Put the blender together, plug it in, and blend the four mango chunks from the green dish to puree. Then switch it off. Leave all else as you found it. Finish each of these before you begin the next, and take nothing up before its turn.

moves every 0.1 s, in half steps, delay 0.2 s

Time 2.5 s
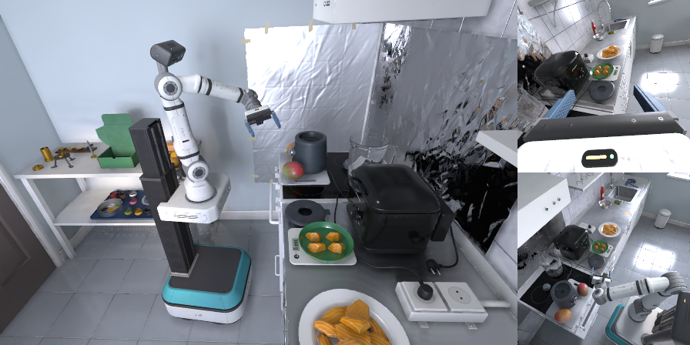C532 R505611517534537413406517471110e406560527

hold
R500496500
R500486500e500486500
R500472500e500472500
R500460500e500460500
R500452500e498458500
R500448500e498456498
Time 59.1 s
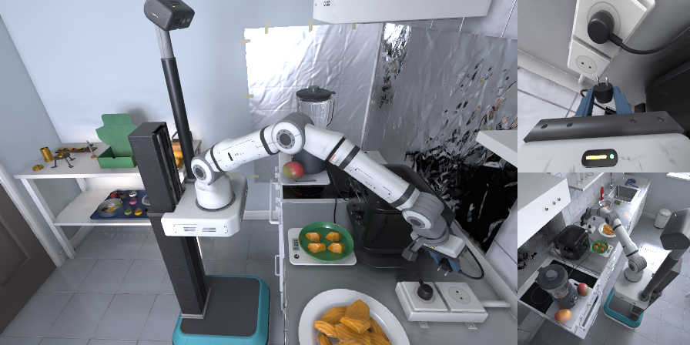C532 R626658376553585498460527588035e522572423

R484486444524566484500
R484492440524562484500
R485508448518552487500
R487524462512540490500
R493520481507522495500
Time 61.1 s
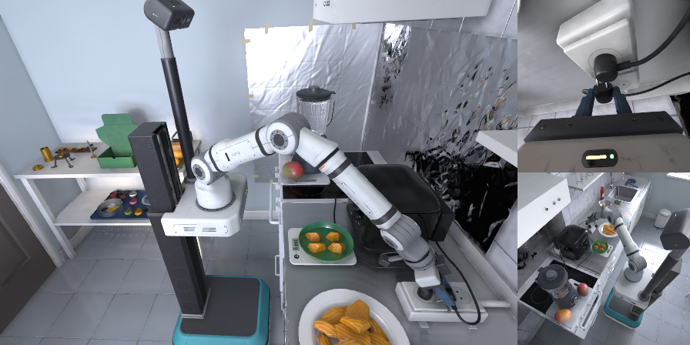C532 R618665358560576476537501593035e518571419

R477490510
R475492510
R473498511
R479502510
R487506506
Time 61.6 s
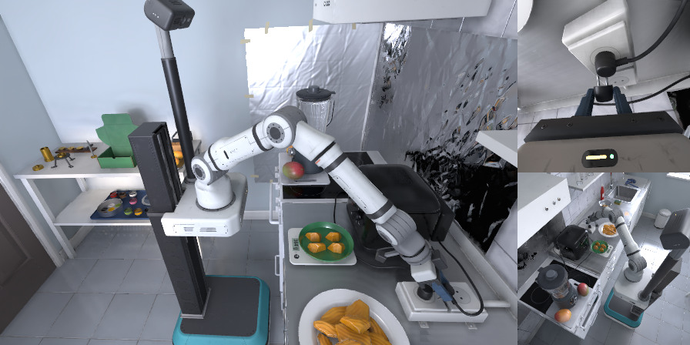C532 R615661359561575475538501593035e516567421

R502506500
R515502495
R515496493
hold
R500498500
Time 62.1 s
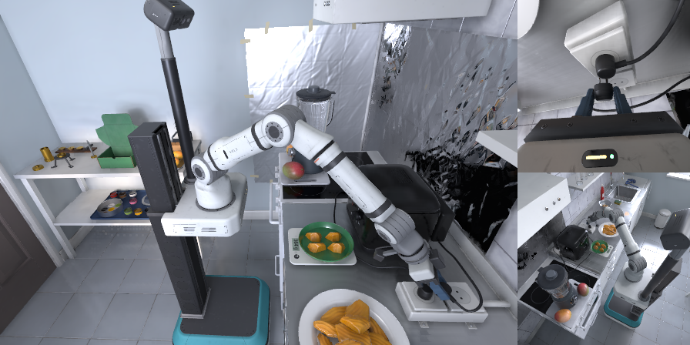C532 R615661359559577476537501593035e516567421

hold
R502500500500502500490
R506498501498510502500
R515496504495520505500
R523496504493526505500
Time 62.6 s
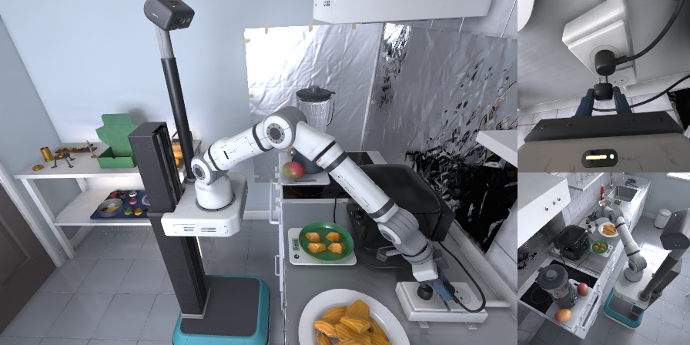C532 R616661359559577475538501593035e516568420

R529498505490526500500
R531500505489524494500
R534502507490520489500
R536504506492518487500
R536508506493518483500
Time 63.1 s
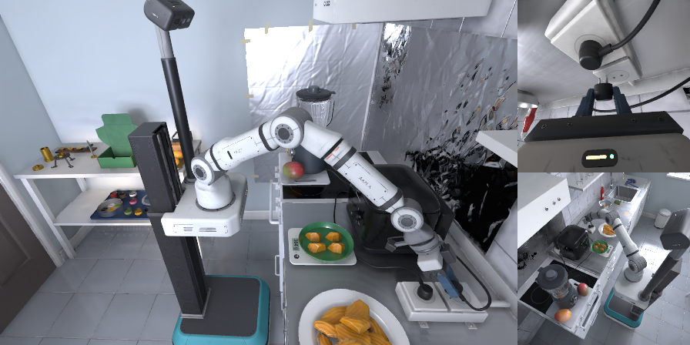C532 R623661360552575460555507583034e522570426

R529508505495516481500
R523510506499512480500
R514504502
R506502499501504496500
R500498500
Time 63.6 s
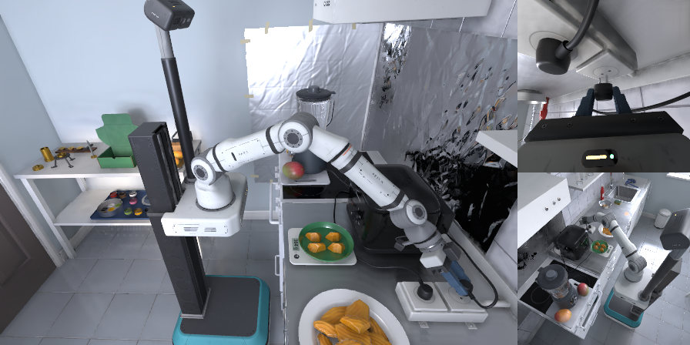C532 R631663362556565449566502575034e527575429

hold
hold
hold
R498502502
R499504504498500498500
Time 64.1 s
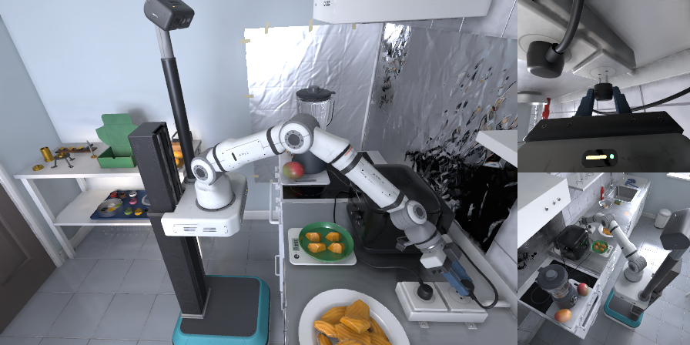C532 R632663363556565448568500574034e528576429

R499506504
R498508502
R500512500
R500514500
R500510500
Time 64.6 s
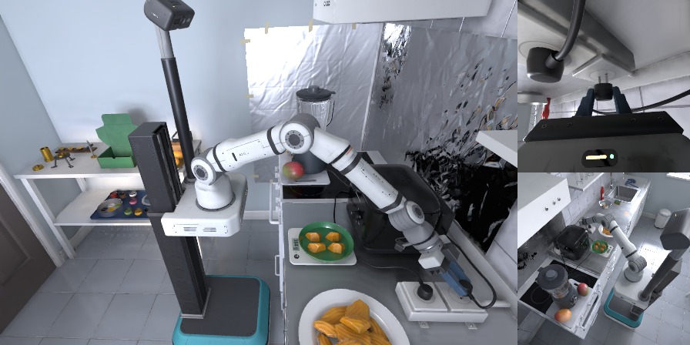C532 R631665363557564448567501574034e528576429

hold
hold
R500516500
R500528500
R500538500
